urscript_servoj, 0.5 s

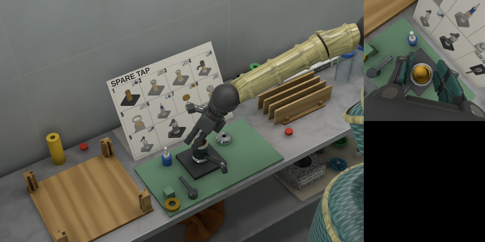R joints 119 13 70 107 90 53 56, 680 215 127, 35 29 -89, 64 -77 1, 52. Torso joints 512. Camera -526 697 1390, 69 -25 -67, -38 -92 -5
servoj([2.0744, 0.2287, 1.2201, 1.8755, 1.5756, 0.9331, 0.9857])
rq_move(136)
set_torso([0.512])

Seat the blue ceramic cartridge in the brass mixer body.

servoj([2.0753, 0.2295, 1.2207, 1.8755, 1.5770, 0.9334, 0.9847])
rq_move(93)
